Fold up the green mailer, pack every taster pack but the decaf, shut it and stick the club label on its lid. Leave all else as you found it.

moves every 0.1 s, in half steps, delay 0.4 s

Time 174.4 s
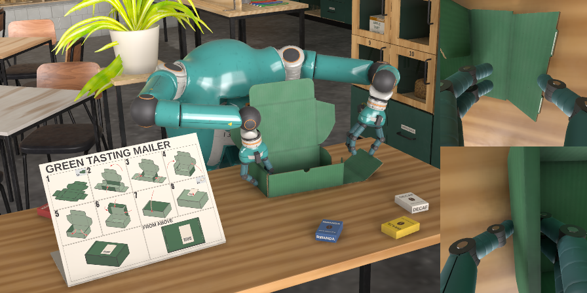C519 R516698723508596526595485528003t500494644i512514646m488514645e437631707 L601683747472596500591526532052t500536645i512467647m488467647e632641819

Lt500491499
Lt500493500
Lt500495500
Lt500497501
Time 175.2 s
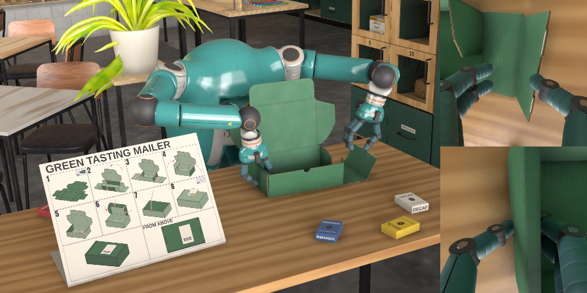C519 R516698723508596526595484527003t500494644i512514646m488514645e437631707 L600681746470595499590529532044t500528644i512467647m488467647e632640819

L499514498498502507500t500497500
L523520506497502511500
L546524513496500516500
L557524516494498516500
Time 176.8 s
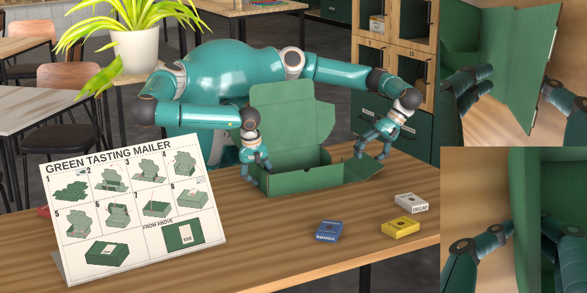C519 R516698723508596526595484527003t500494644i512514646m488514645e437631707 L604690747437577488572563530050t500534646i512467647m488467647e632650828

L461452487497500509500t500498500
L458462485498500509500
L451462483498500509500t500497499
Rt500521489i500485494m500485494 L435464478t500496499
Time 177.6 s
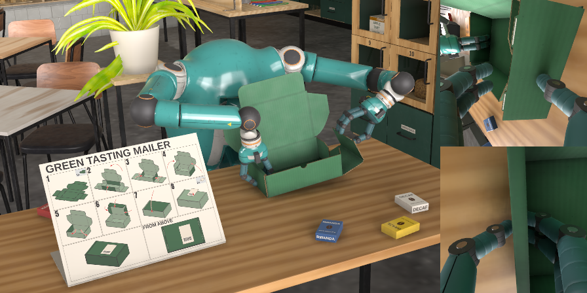C519 R515698723508596526595484527003t500493644i512513645m488513645e437631707 L585667740425564485559576528052t500536645i512467647m488467647e631648821

L432538477506502477500
L451546483506502479500
L472542492506502484500t500501500
L489524497503502491500
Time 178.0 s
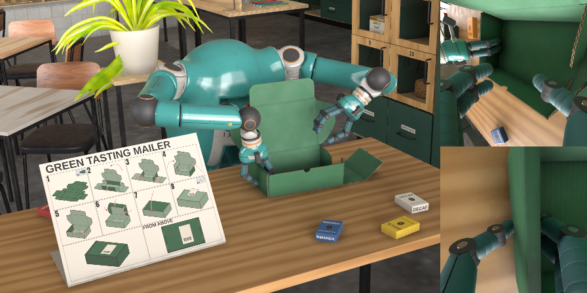C519 R516698723508596526595484528003t500494644i512514646m488514645e437631707 L567667734432572488567568530048t500533645i512467647m488467647e628647809

L499508498
hold
hold
hold
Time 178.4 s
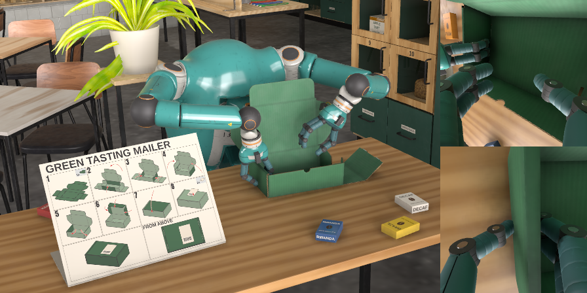C519 R516698723508596526595484527003t500494644i512515646m488514645e437631707 L559675732441580492575558531050t500534646i512467647m488467647e625648802

hold
L501502498
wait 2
L530484501503502489500
L557468504506502479500
L577478506509502474500e509450502
L584502510510504472500
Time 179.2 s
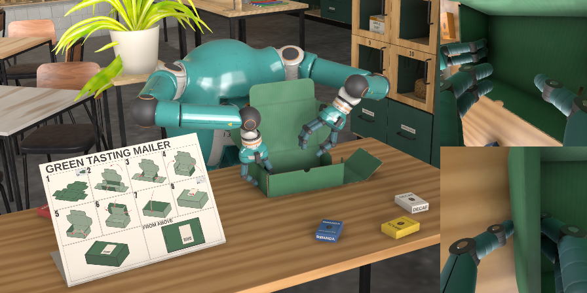C519 R516698723508596526595484527003t500494644i512515646m488514645e437631707 L560675732441580492575558531050t500534646i512467647m488467647e625648802

L578524510508504472500
L561542507507504475500
L535560504508504479500
L508568500506502484500
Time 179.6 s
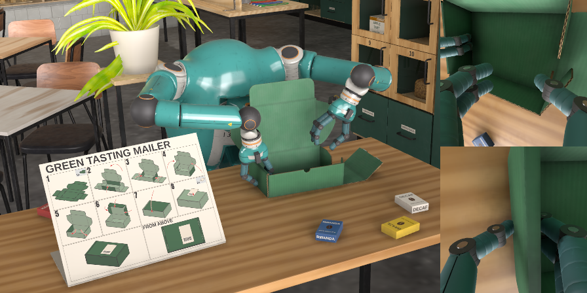C519 R516698723508596526595484527003t500494644i512515646m488514645e437631707 L575672733456590498585542532050t500534646i512467647m488467647e626639802

L481552493503500491500
L462528486501500496500
L452512481
L448506480499500502500
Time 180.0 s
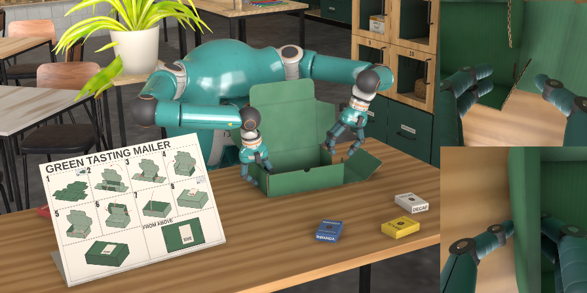C519 R516698723508596526595484527003t500494644i512515646m488514645e437631707 L583683735470595503591527532050t500534646i512467647m488467647e626641802

L449502482
L457502484499500502500
L499496498
L544488516e521486529
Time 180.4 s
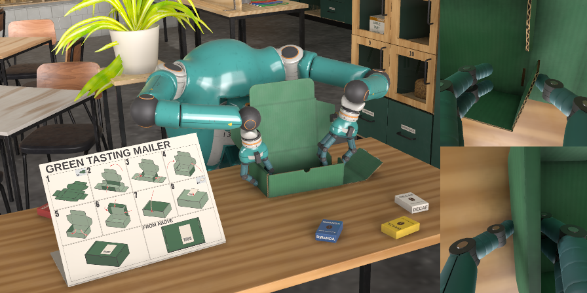C519 R516698723508596526595484527003t500494644i512515646m488514645e437631707 L574687731472596503591526532050t500534646i512467647m488467647e622644796

L566472526499500502500e533474547
L567458530499500504500
L569454534498498507500
L577460540496498507500
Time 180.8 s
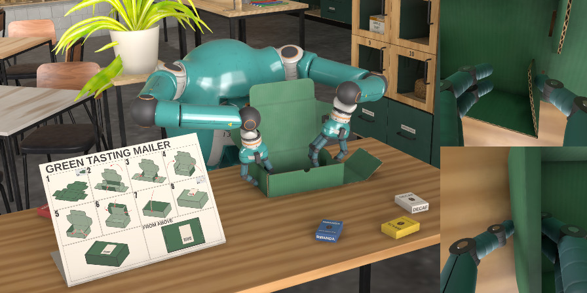C519 R516698723508596526595484527003t500494644i512515646m488514645e437631707 L573686731471596503591527532050t500534646i512467647m488467647e622644796

Rt500519490m500483493 L586480543496500507500
L593498545496500507500
L594514543496500507500
L587524539495498506500
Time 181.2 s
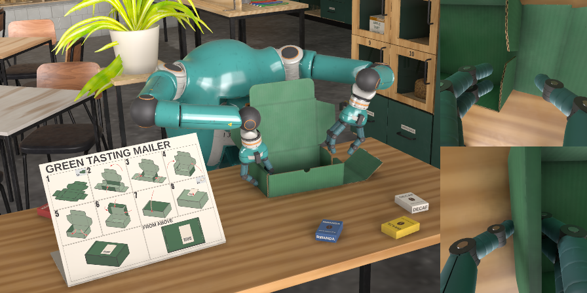C519 R516698723508596526595484527003t500494644i512515646m488514645e437631707 L588677739467594500589532532050t500534646i512467647m488467647e629638809

L560542526496498507500e508504548
L531554512498500507500e503510524
L513540502499500504500
L504516499
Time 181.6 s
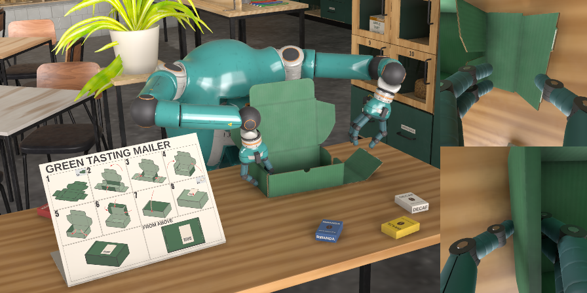C519 R516698723508596526595484527003t500494644i512515646m488514645e437631707 L608679748462592497587537531050t500534646i512467647m488467647e634637824

hold
hold
L497518497495498512500
L490534495491498526500
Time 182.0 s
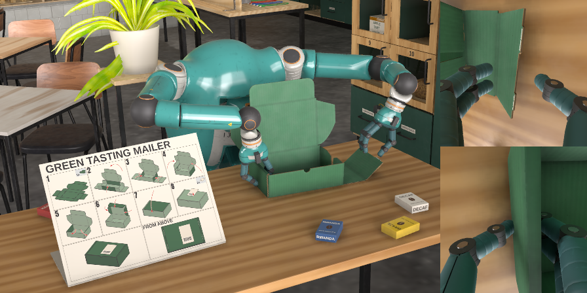C519 R516698723508596526595484527003t500494644i512515646m488514645e437631707 L612686750458591495586541531050t500534646i512467647m488467647e634638827

L479534492491498532500
L467518487492496530500
L463490480495496526500
L463466476499498523500
